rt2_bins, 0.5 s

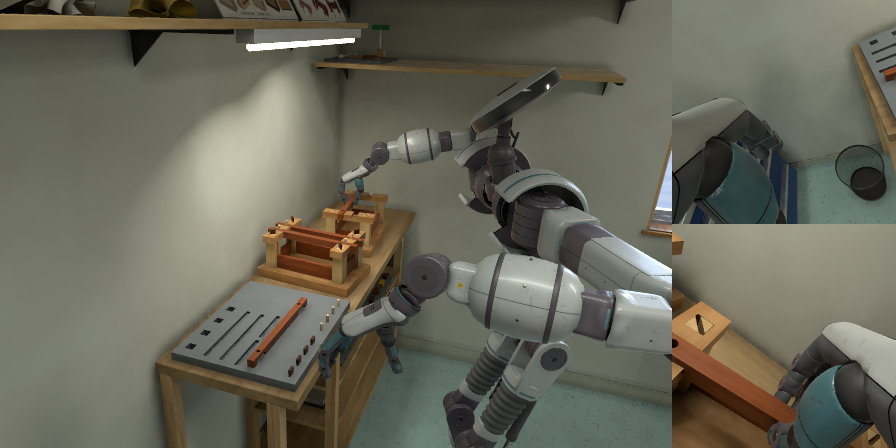R 441 -797 180, 0 -2 -100, 96 -28 1, 16, tips 21 40 153, 30 76 154, 5 76 154. L 479 496 266, 0 0 -100, -100 0 0, 119, tips 22 14 152, 30 -130 154, 6 -130 154. Base. Camera 563 1358 920, -2 -93 -37, -100 2 2

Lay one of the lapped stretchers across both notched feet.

0 128 128 119 130 127 128 253 127 124 130 128 130 129 128 129 129 128 128 128 128 128 128 0 128 128 128 128 128 128 128 128 128 128 128 128
